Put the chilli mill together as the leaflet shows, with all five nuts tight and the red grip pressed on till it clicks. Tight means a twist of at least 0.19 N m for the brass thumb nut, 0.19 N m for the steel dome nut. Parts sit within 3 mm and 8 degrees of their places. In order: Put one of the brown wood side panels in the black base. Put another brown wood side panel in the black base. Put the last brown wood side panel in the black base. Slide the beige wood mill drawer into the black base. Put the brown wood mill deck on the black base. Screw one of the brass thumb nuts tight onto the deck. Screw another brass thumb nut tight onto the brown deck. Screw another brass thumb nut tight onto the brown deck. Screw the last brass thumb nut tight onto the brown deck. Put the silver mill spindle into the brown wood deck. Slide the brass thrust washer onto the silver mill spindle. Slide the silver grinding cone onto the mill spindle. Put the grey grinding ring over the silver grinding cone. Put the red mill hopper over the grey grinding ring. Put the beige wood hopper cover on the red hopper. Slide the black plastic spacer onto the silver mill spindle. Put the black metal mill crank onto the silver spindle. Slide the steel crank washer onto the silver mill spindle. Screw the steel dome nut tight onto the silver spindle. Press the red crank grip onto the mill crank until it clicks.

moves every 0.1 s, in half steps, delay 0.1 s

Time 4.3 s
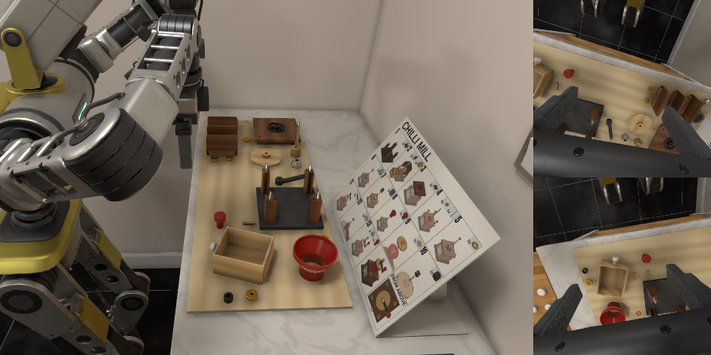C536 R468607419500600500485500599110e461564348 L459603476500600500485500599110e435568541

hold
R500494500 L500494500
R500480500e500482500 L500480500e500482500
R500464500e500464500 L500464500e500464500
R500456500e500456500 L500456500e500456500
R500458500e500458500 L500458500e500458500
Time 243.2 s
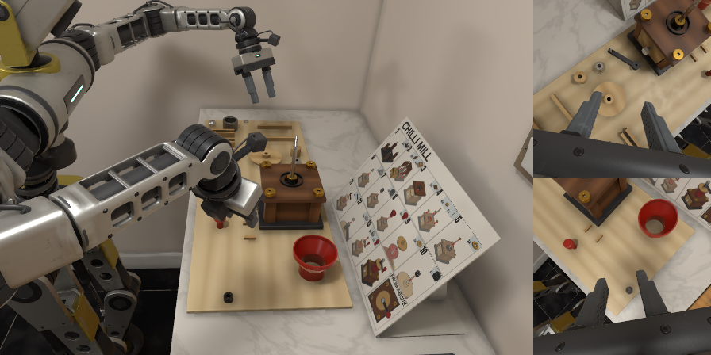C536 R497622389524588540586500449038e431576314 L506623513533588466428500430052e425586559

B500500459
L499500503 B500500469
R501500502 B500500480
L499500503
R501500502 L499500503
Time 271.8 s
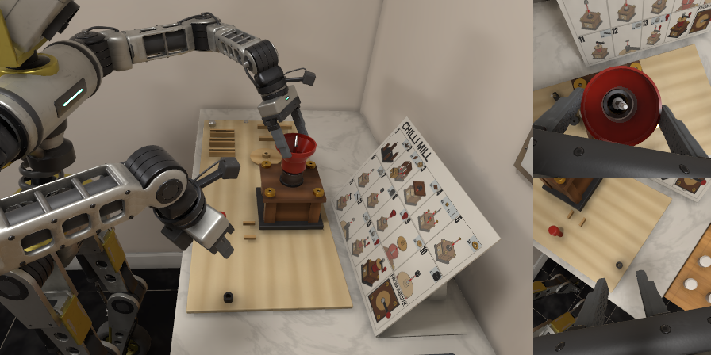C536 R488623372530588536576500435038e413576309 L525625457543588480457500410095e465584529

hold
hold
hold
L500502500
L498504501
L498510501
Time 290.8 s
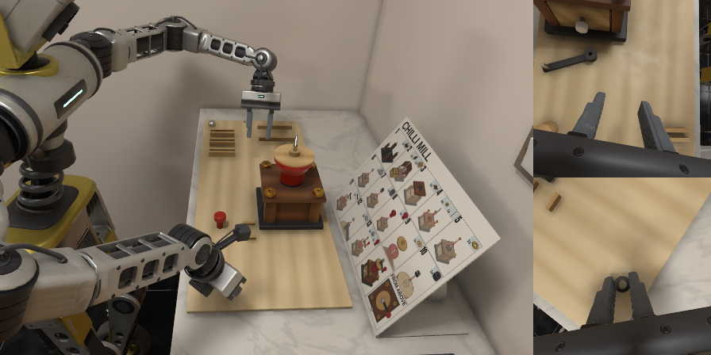C536 R493666388531588535576500435019e434588318 L503650507497588453400500507044e437594555

R537426580
R541424589
R545422592
R543422593e551462571
R543422593e548462579
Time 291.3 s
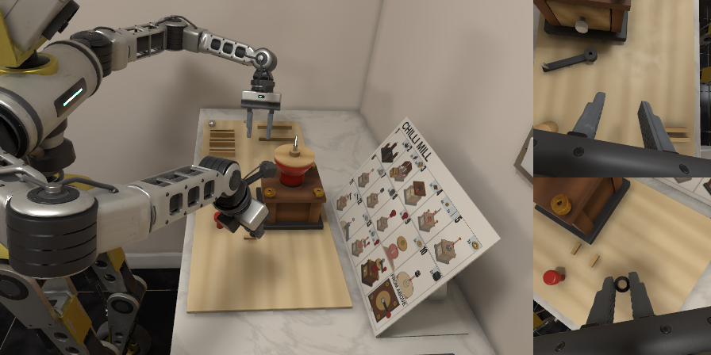C536 R503648408531588535576499435019e448578331 L503650507497588453400500507044e437594555

R543420593e542468582
R543420593e538472586
R543422593e530472590
R545422592502500499500e527476596
R542426591e519478599
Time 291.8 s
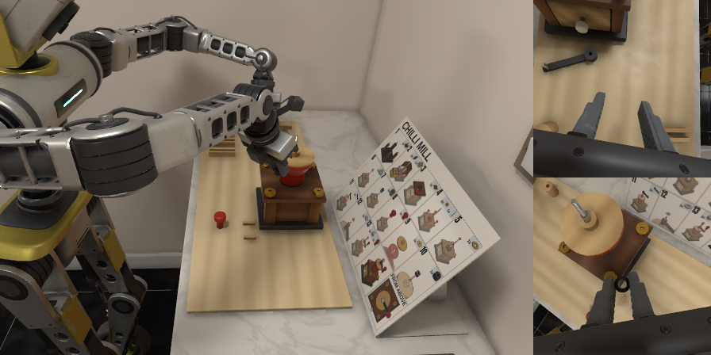C536 R515626434530589535576500435019e459569354 L503650507497588453400500507044e437594555

R539432585
R534448573
R527470554
R517494532
R509510515
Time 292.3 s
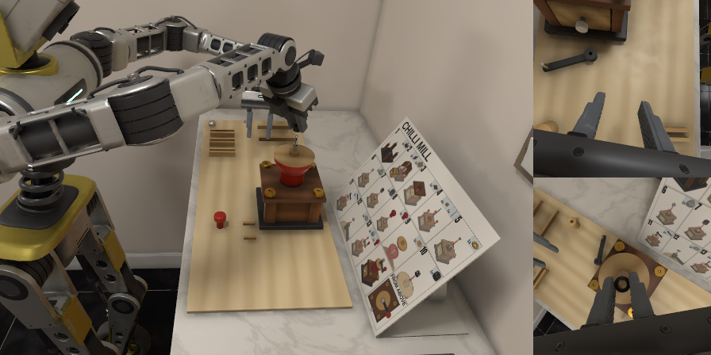C536 R525610456530588536576500435019e463566379 L503650507497588453400500507044e437594555

R504514505
R501510502
R500506500
hold
R501502497501500502500
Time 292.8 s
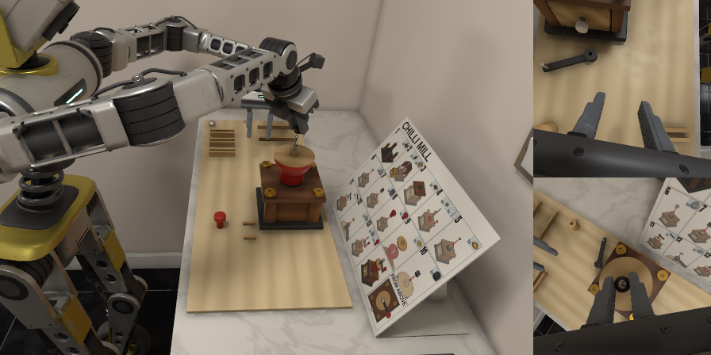C536 R526613457531588536576500435019e463568382 L503650507497588453400500507044e437594555

hold
R500500500
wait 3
R498502501
R498506501
R498514501
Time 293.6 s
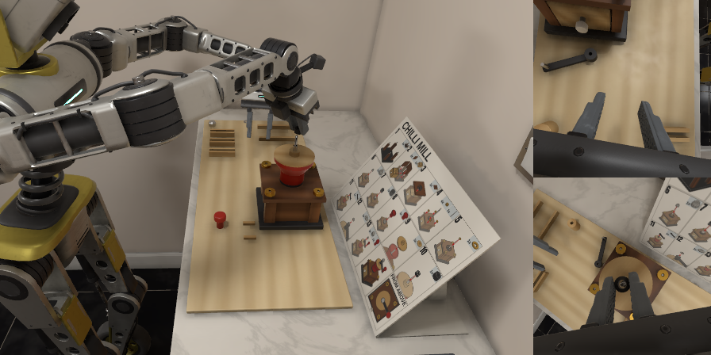C536 R526613457530588536576501435019e463568382 L503650507497588453400500507044e437594555

R496522502
R497528499
R497530499
R500524500
R500516500
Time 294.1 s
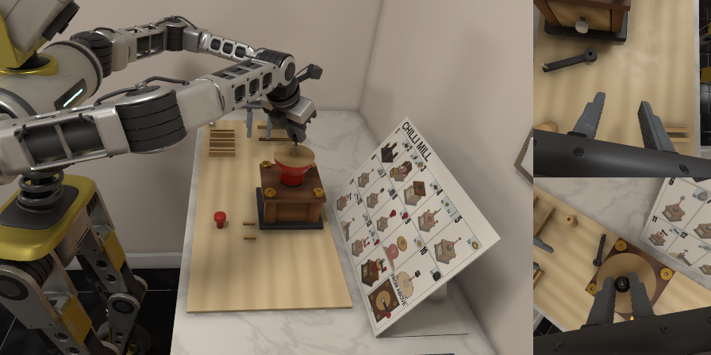C536 R525619457530588536576501435019e464571381 L503650507497588453400500507044e437594555

R500510500
R500506500
R500504500
R500504500
R500504500
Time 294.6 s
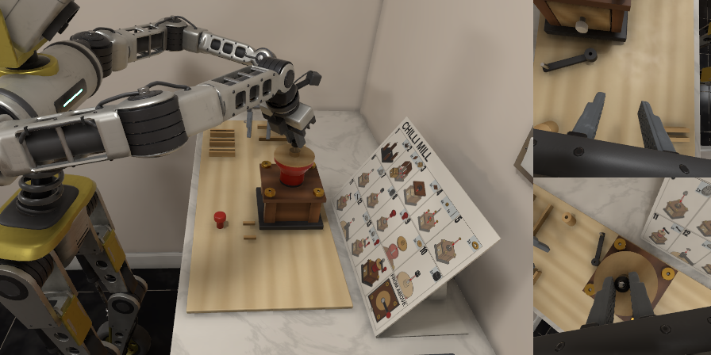C536 R525622457530588536576501435019e464572381 L503650507497588453400500507044e437594555

hold
hold
hold
R500504500
R500506500
R500510500
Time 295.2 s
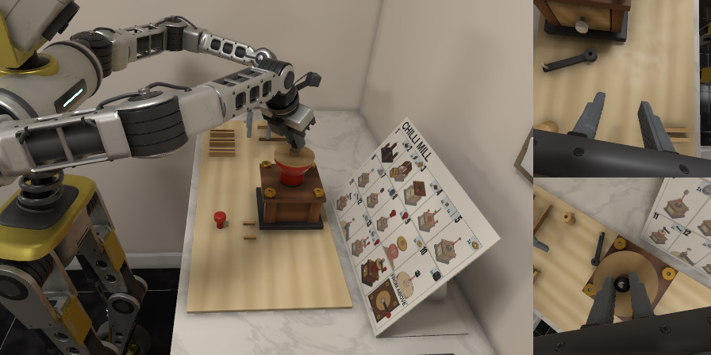C536 R525623457530588536576501435019e464572381 L503650507497588453400500507044e437594555

R500510500
R500508500
R500506500
hold
hold
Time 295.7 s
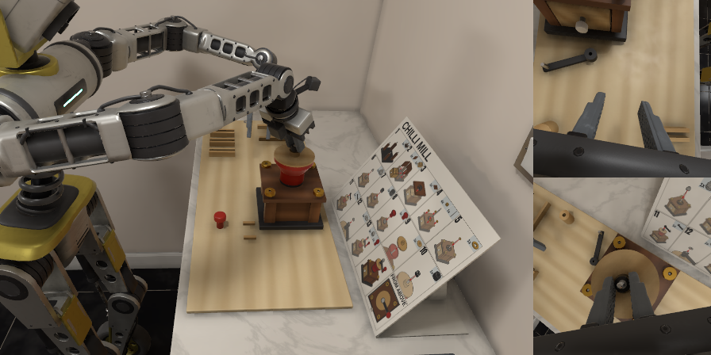C536 R525625457530588536576501435019e464573380 L503650507497588453400500507044e437594555

hold
R500500500500500500523
hold
hold
hold
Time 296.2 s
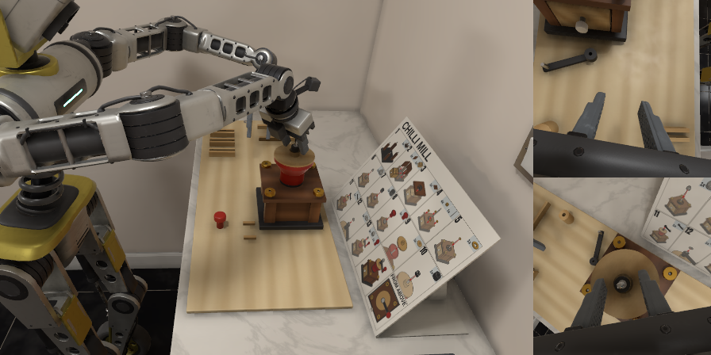C536 R525625457530588536576501435042e464573380 L503650507497588453400500507044e437594555

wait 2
R498492496
R494480492
R485466483500502500500
R477458473500504500500
R465460457500512500500
R452468443498522501500
